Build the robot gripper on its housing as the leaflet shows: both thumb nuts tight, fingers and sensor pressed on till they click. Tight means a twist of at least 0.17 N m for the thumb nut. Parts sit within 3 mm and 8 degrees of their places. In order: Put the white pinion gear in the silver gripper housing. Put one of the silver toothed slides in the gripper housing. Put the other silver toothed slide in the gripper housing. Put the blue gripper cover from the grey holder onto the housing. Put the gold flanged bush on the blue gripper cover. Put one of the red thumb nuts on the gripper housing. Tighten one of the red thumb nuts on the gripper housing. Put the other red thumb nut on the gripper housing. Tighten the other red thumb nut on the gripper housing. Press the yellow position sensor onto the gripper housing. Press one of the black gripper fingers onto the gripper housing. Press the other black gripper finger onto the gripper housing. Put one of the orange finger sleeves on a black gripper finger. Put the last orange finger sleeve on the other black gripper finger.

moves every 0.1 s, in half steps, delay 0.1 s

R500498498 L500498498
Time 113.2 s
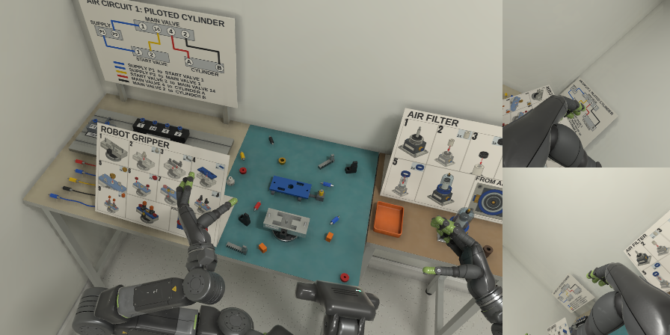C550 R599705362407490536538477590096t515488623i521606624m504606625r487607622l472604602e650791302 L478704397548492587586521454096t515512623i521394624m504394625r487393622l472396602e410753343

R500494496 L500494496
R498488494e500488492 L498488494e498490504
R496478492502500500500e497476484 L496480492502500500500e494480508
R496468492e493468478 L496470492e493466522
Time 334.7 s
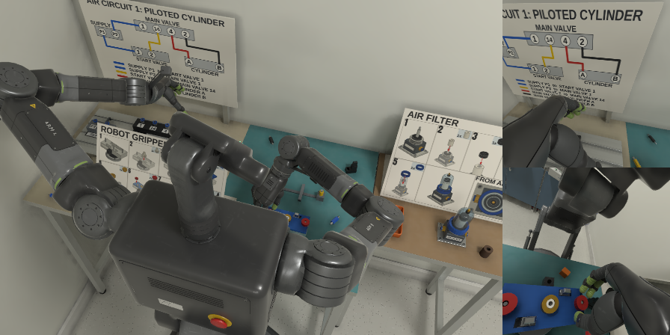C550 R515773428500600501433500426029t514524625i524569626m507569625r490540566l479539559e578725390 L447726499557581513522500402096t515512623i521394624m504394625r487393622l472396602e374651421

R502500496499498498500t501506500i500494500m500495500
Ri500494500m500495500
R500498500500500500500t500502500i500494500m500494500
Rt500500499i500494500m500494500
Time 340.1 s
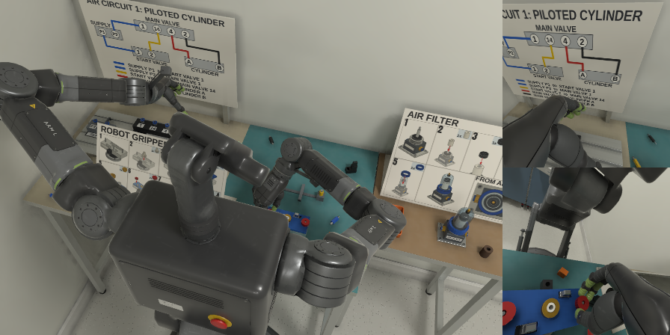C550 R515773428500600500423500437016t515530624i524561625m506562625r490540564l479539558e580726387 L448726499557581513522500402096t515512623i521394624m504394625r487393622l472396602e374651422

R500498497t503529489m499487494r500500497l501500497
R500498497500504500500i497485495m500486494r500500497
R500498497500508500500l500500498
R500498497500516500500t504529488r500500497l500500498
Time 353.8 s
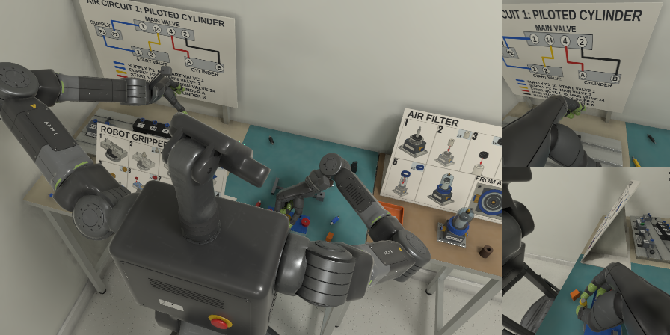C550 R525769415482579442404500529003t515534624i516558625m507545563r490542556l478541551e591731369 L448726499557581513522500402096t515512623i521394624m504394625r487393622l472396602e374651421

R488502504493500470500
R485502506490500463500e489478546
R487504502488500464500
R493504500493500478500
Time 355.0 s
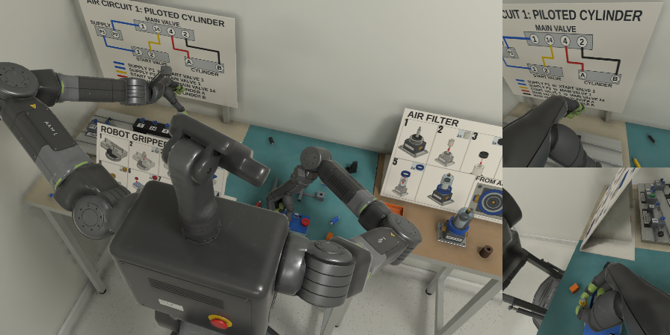C550 R522771416500578437407522528003t516534624i516558625m507545563r490542556l478541551e588729376 L447726499557581513522500402096t515512623i521394624m504394625r487393622l472396602e374651421

R517502492512500529500
R517504492509500526500
R514506492506500518500
R508508494503500510500t498507498i501492497
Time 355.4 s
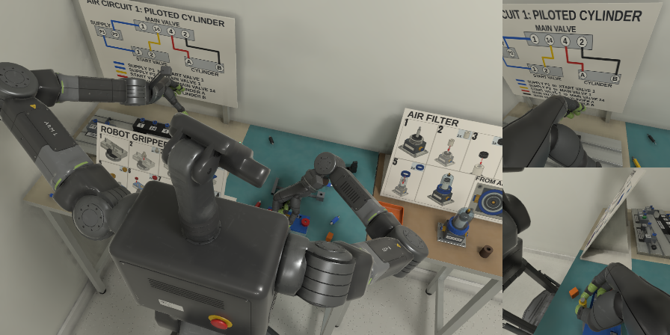C550 R525771415485580442404503529002t517534624i516558625m507545563r490542556l478541551e591731370 L448725498557581513522500402096t515512623i521394624m504394625r487393622l472396602e374651421

hold
hold
hold
R500500497
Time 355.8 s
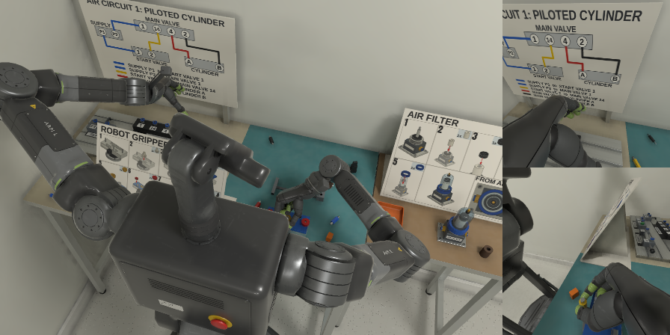C550 R525771415482580442404499529002t517534624i516557625m507545563r490542556l478541551e591731369 L448726499557581513522500402096t515512623i521394624m504394625r487393622l472396602e374651421

R500496497
R500492497
R502490499
hold
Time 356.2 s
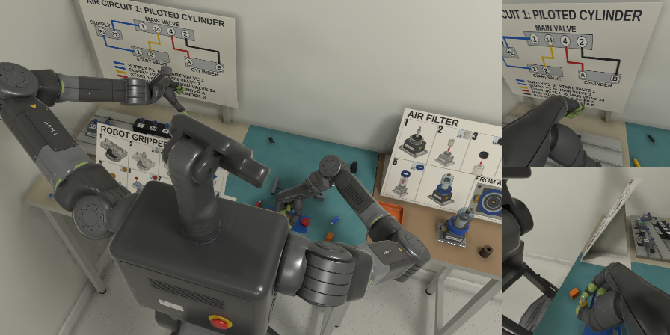C550 R525770415482580442404500529003t515534624i516558625m507545563r490542556l478541551e591731369 L448726499557581513522500402096t515512623i521394624m504394625r487393622l472396602e374651421

Ri501494498r500501500
Rt501504499i501497499m500500501r500500501l500500501
R500498497m500499503r500499502l501499502
Rm500499504r500499503l501499502
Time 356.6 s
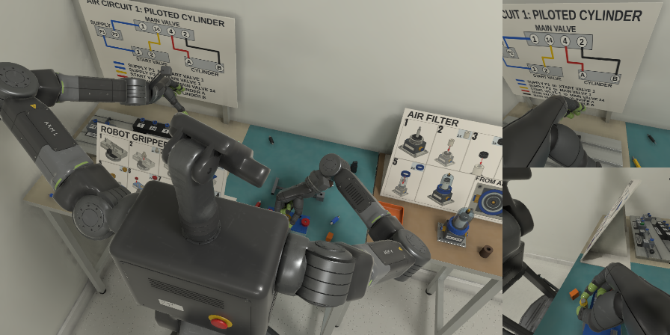C550 R525770415482580442404500529003t514534624i516558625m507545563r490542557l478541552e591731369 L448726499557581513522500402096t515512623i521394624m504394625r487393622l472396602e374651421

R502498496502500506500i500496499l501499502
R505498494503500518500
R510500493505500524500
R511502492506500525500
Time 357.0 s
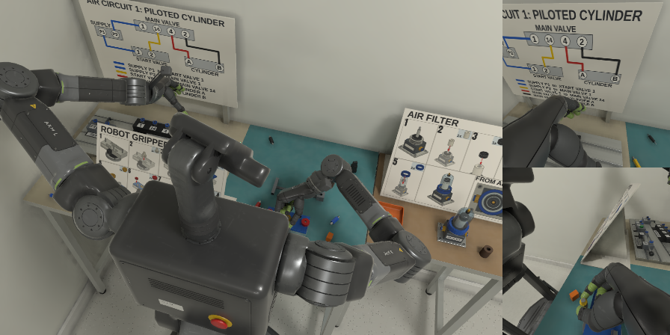C550 R525770415476579443405492529003t515534624i516559625m507544567r490542559l479540554e591732367 L448726499557581513522500402096t515512623i521394624m504394625r487393622l472396602e374651421

R509502496507500520500
R505504496
hold
R500502497
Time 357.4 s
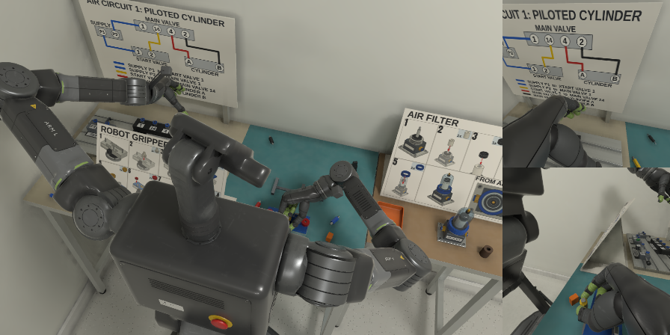C550 R527771414468578446406481528002t515534624i516559625m507544567r490542559l479540554e591734364 L448726499557581513522500402096t515512623i521394624m504394625r487393622l472396602e374651421

R502500496
R505500496
R505500496
R505500496
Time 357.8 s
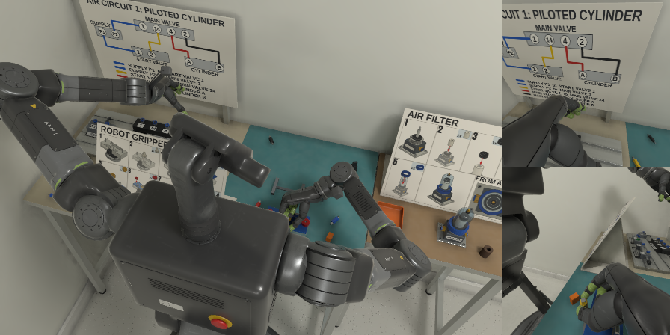C550 R527771414468578446406481528002t515534624i516559625m507544567r490542559l479540554e591734364 L448726499557581513522500402096t515512623i521394624m504394625r487393622l472396602e374651421

R502500499499500496500
R497498500495500486500
R491498502493500480500
R488500501492500476500
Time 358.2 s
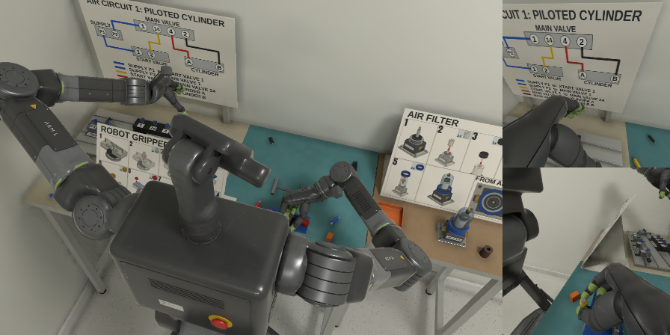C550 R527771414473578444405487529002t515534624i516559625m507544567r490542559l479540554e591733366 L448726499557581513522500402096t515512623i521394624m504394625r487393622l472396602e374651421

R488500501493500478500
R491502502494500482500
R496502501496500488500
hold
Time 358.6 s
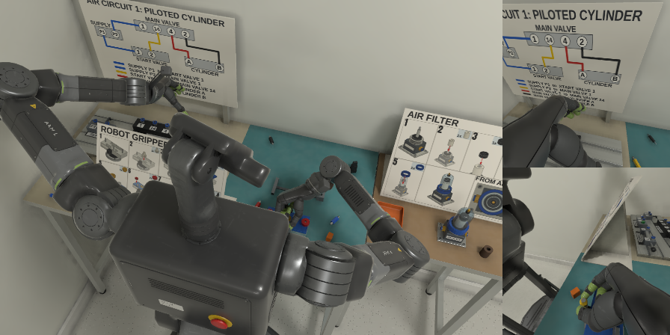C550 R525772415484579440404502529002t515534624i516559625m507544567r490542559l479540554e590732370 L448726499557581513522500402096t515512623i521394624m504394625r487393622l472396602e374651421

R500498497502500499500
hold
hold
R500504497501500502500t502505499i501494498m500500501r500500501l500500501
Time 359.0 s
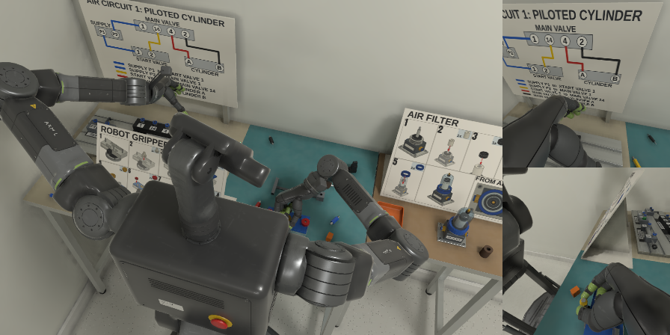C550 R525772415485579440404504529002t515534624i516559625m507544567r490542559l479540554e590731370 L448726499557581513522500402096t515512623i521394624m504394625r487393622l472396602e374651421

R500512497t502508498i501491497m500500499r500500499l500501500
R500514497t502509498m500501498r500501498l500501498
R500512497m500500497
R500510497m500501497r500501498l500501498
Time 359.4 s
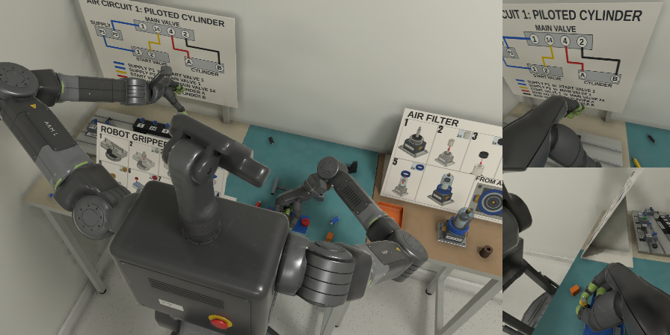C550 R525774415484579441404503529002t516534624i516558625m507544566r490542558l478541553e590732369 L448726499557581513522500402096t515512623i521394624m504394625r487393622l472396602e374651421

R502508499r500501498
R500506500t500509497
R502510499t500511496i502489496l500500499
R502514499t500513496i502487496e500498503
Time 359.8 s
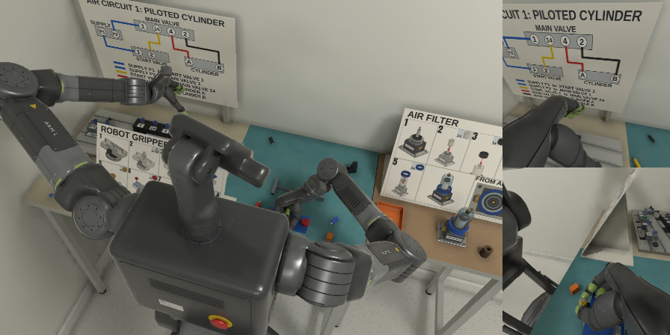C550 R525776415484579441404503529002t517534624i516558625m507545563r490543556l478542552e589733369 L448725498557581513522500402096t515512623i521394624m504394625r487393622l472396602e374651421

R502518499t499516495i502486495
R503520498t499518493i503485494
R503524498t499520493i503482493
Rt499521492i503482492
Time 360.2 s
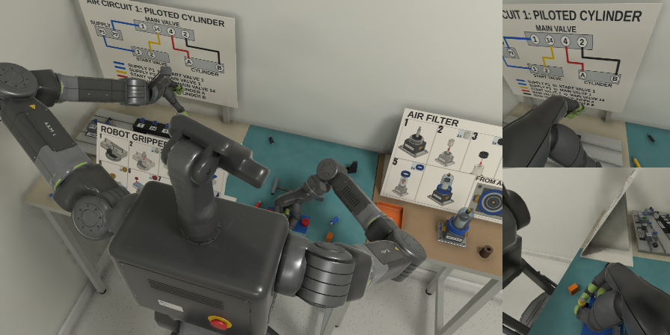C550 R525776415484579441404502529002t519533624i517556625m507545563r490543556l478542551e589732370 L447725498557581513522500402096t515512623i521394624m504394625r487393622l472396602e374651422

hold
hold
R504516495
R505508494
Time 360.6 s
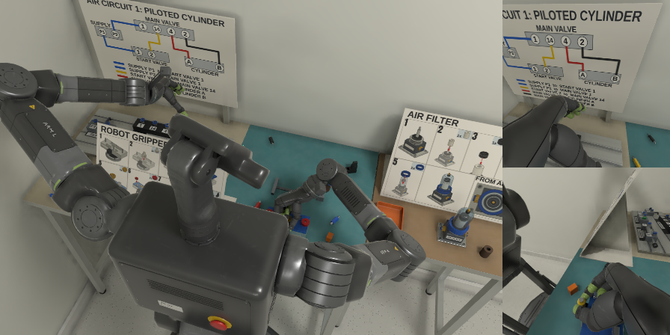C550 R525776415484580442404502529002t521532624i516555624m507545563r490543556l478542551e589732370 L447725498557581513522500402096t515512623i521394624m504394625r487393622l472396602e374651422

R504498492
R504492492
R502488493
R501488494
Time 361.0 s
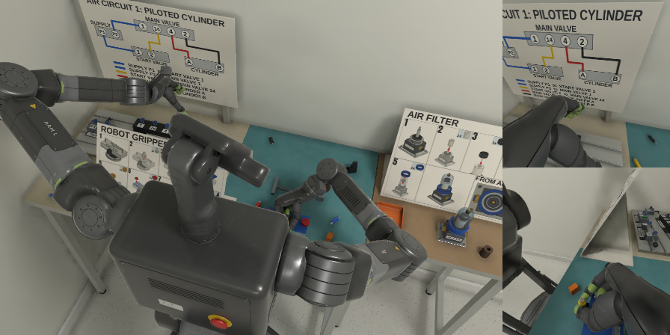C550 R525776415484579441404503529002t517533624i516556625m507545563r490543556l478542551e590732370 L448726499557581513522500402096t515512623i521394624m504394625r487393622l472396602e374651421

R500492497t502517494i503484493
Rt502511497i502490496m500500499r500500499
Rt502508498i501492497
hold
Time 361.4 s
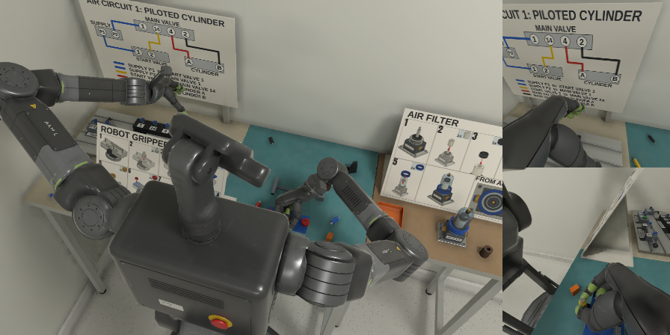C550 R525774415484579441404503529002t517533624i517557625m507545563r490543556l478542551e590732370 L448726499557581513522500402096t515512623i521394624m504394625r487393622l472396602e374651421

hold
R500500497t501505499i501496499
R500504497t500501500i501500500
Rt500499500i500501500
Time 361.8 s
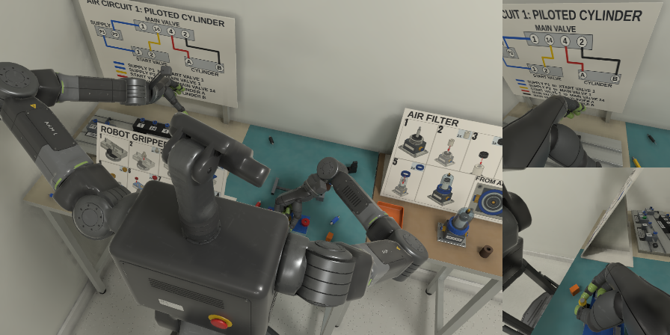C550 R525775415484579441404503529004t518533624i516557625m507545562r490543555l478542551e590732370 L448726499557581513522500402096t515512623i521394624m504394625r487393622l472396602e374651421

Rt500499500i500501500
R502498499501500502500t500498500i500502500
R502496499t500497500i500503500
R503494500501500504500
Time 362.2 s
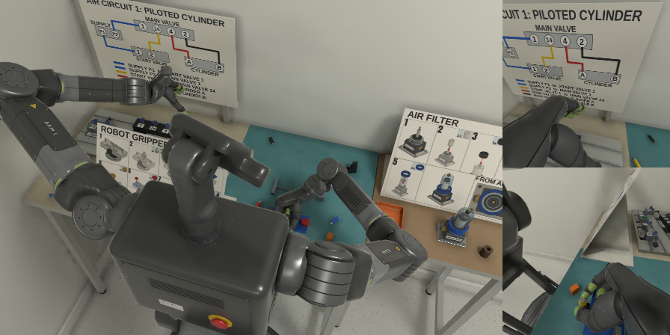C550 R525775415484579441404502529007t517531625i516560625m507545562r490543555l478542551e590732369 L448726499557581513522500402096t515512623i521394624m504394625r487393622l472396602e374651421

R503492500501500504500t499499500i499503500m500498504r500498504l501498504
Rt498500500i499503500m500499507l500499503
Rt498504500i500499501m499499511r500498510l501498508
Rt499506500i500497501
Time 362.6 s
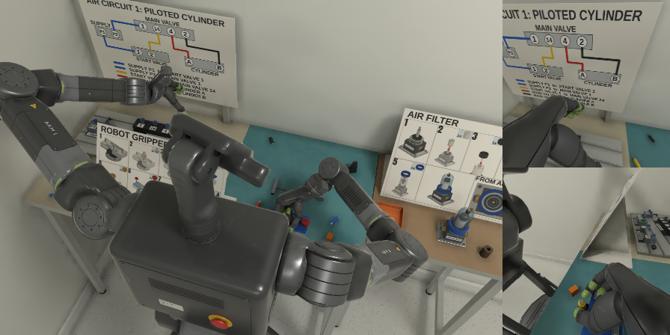C550 R525774415482579441404500529009t516529625i516564625m507543567r490541559l478540554e590732369 L448726499557581513522500402096t515512623i521394624m504394625r487393622l472396602e374651421

Rt499506500i500495500r500499505
Rt499505500i500493500
R500500497t499500500i501493500
Rt500506498i501494498
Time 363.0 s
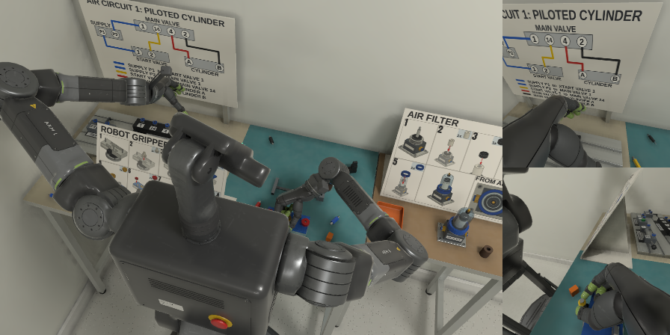C550 R525774415482579441404500529003t515533625i516559627m506543574r490540566l479539559e590732369 L448726499557581513522500402096t515512623i521394624m504394625r487393622l472396602e374651421

Rt502516495i503486494m500500498r500501498l500500498
Rt503525490i504480490m500500497r500500497l501500497
Rt503525490i504479490r500500497
R500500497m500500497r500500497l501501497
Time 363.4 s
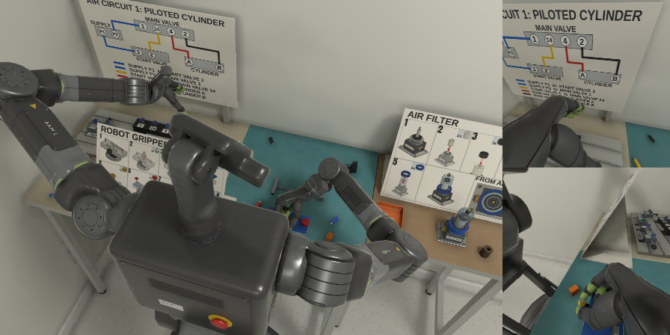C550 R525774415482579441404501529000t514536624i524556626m506543572r490540564l479539557e590732369 L448726499557581513522500402096t515512623i521394624m504394625r487393622l472396602e374651421

R499506498t504521492m500500497r500500497
R504514502i504479490m500500497r500500497l500500498
R505516504i504480491m500500497r500500497l500500498
R506520501
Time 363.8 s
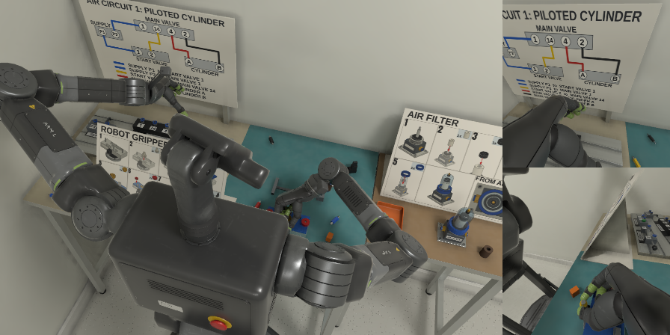C550 R525774415482579441404500529001t514534624i519556625m506544568r490540560l479540554e589732370 L447725498557581513522500402096t515512623i521394624m504394625r487393622l472396602e374651421

R506524501t502524491m501500497r500501497l500501498
R504524502t499524490m501500497l500501498
R503526500t501524491
Rm500501498r499501499l500501499
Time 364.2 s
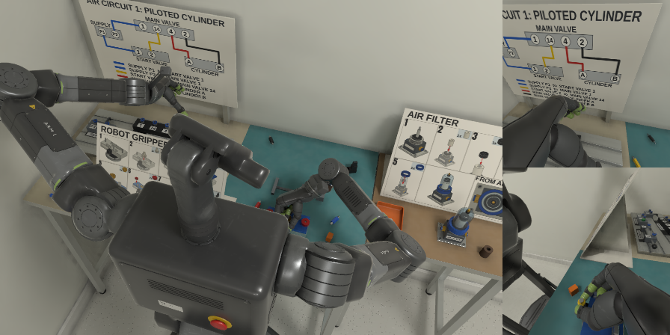C550 R525776415482579441404500529001t518534624i516556624m507544564r490541557l479541552e589733370 L447725498557581513522500402096t515512623i521394624m504394625r487393622l472396602e374651422

hold
hold
Rr500502499
hold
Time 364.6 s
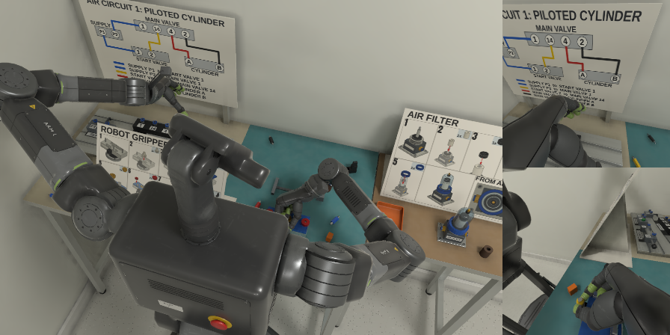C550 R525776416482579441404500529002t521533625i516556624m507545563r490542556l478542551e589733370 L448725498557581513522500402096t515512623i521394624m504394625r487393622l472396602e374651422

R504516495
R504510495
R502502493
R501494492
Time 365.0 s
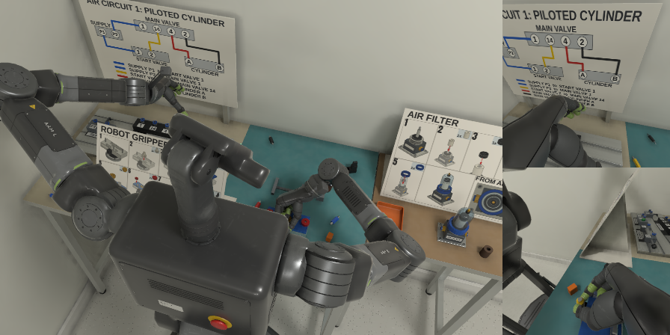C550 R525776416482579441404500529001t520534624i516556625m507545563r490544556l478542551e589733370 L447725498557581513522500402096t515512623i521394624m504394625r487393622l472396602e374651421

R500490493
R501488494
Rt501522491i504478490
R500490497
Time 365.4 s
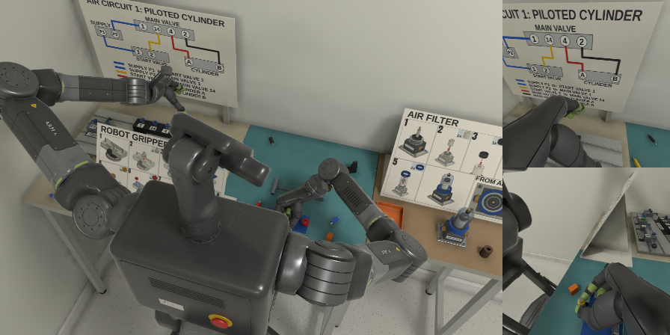C550 R525775415482579441404501529001t517535624i516558625m507545563r490544556l478542551e590732369 L448726499557581513522500402096t515512623i521394624m504394625r487393622l472396602e374651421

hold
hold
Rt502516494i502482493
Rt501506498i500494498
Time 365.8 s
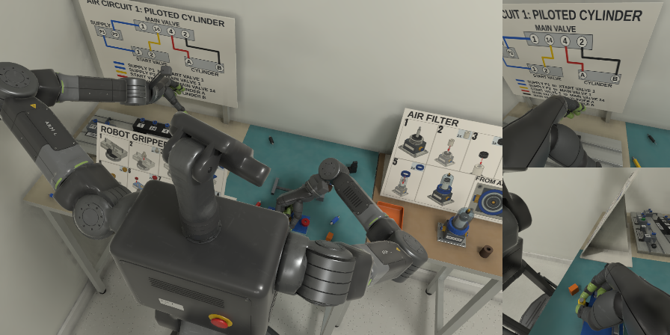C550 R525775415482579441404501529001t516535624i517558625m507545563r490544556l478542551e590732369 L448726499557581513522500402096t515512623i521394624m504394625r487393622l472396602e374651421

Rt500499500i500501500
Rt501499500i501501500
Rt501499500i501502500
Rt501498500i500502500
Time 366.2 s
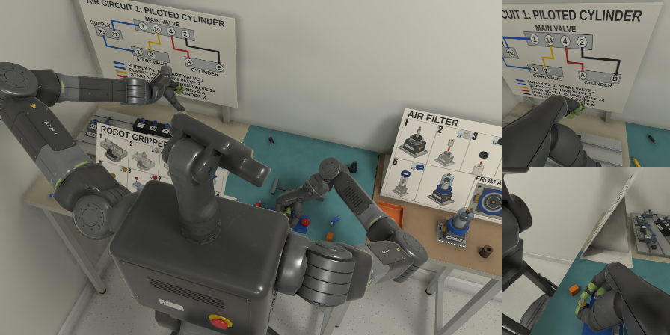C550 R525774415482579441404500529004t516533624i517560626m507545563r490544556l478542551e590732369 L448725498557581513522500402096t515512623i521394624m504394625r487393622l472396602e374651421

Rt500495500i499505500m500500502r500499501l500499501
R500498497t500495500i499505500m500499505r500500503l500500503
Rt499496500m500499504r500499505l500499503
Ri499502500m499499507r500496505l501498506
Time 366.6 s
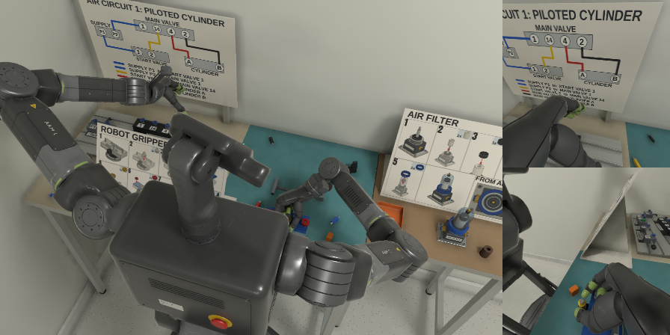C550 R525774415482579441404500529011t516528624i516565626m507544566r490543558l478541553e590732369 L448726499557581513522500402096t515512623i521394624m504394625r487393622l472396602e374651421

Rr500498505
Rt499500500m500500505r500500503l500500503
Rr500501503l500500502
R502498499m500500502r500500502
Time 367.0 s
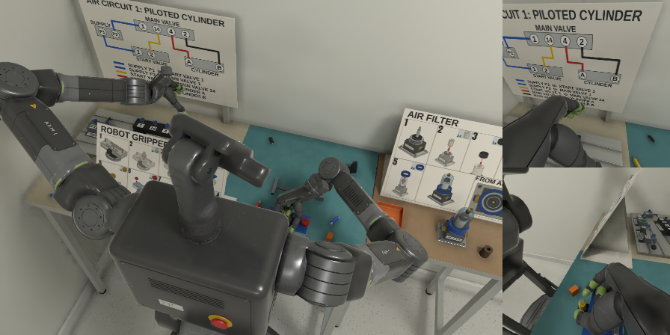C550 R525774415482579441404500529013t515527624i515566626m507543573r490541564l478540558e590732369 L448726499557581513522500402096t515512623i521394624m504394625r487393622l472396602e374651421

R502494499
R501488502r500499501
R502480506
R504470509r500500501
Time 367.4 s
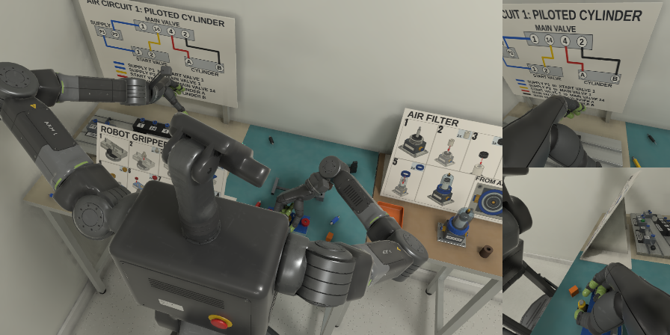C550 R526772416482579441404501529012t515527624i515566626m506543574r490540566l478539559e590732370 L448726499557581513522500402096t515512623i521394624m504394625r487393622l472396602e374651421

R506464511
R506466511
R503474508
hold
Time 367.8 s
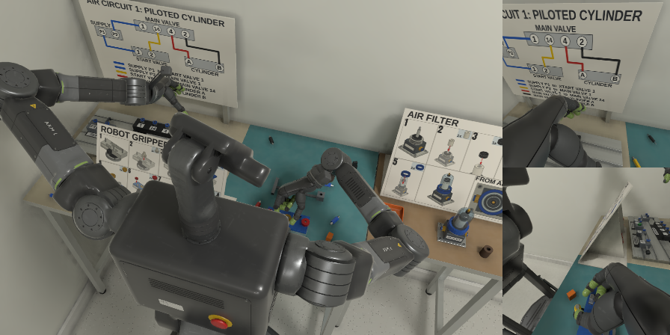C550 R526766418482579441404501529012t515527624i515566626m506543574r490540566l478539559e590729372 L448726499557581513522500402096t515512623i521394624m504394625r487393622l472396602e374651421

R502494499
R500498497
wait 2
R504490499501508502500t500497500i500503500
R512480503498520501500
R532474516498538501500t500497500
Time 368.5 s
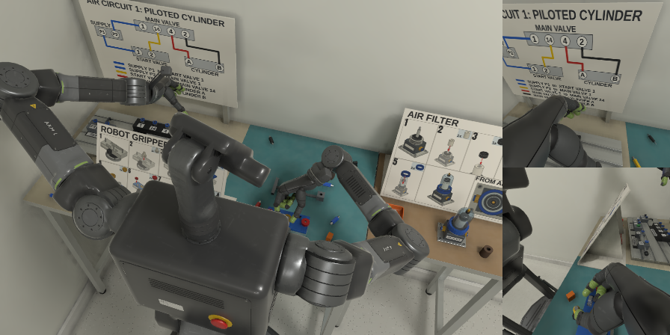C550 R527764419480579442405500533014t515526624i515568626m506543574r490540566l478539559e592729370 L448726499557581513522500402096t515512623i521394624m504394625r487393622l472396602e374651421

R552474529498554501500e540480450
R568480537497566502500
R576488541496572505500
R578494544498576504500
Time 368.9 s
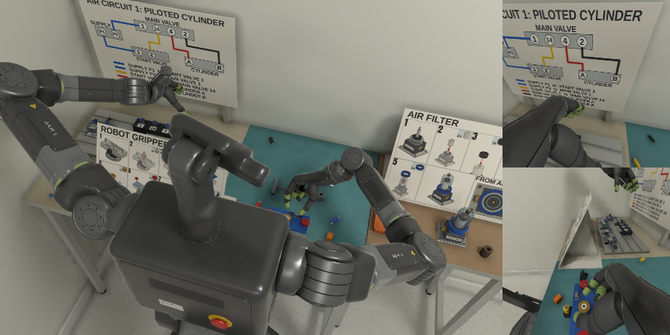C550 R536760426458577452425500566017t515524624i515569626m506543574r490540566l478539559e600725359 L448726499557581513522500402096t515512623i521394624m504394625r487393622l472396602e374651421

R577500542498574504500
R574502542498576504500
R574506542498576504500
R574510542501576504500
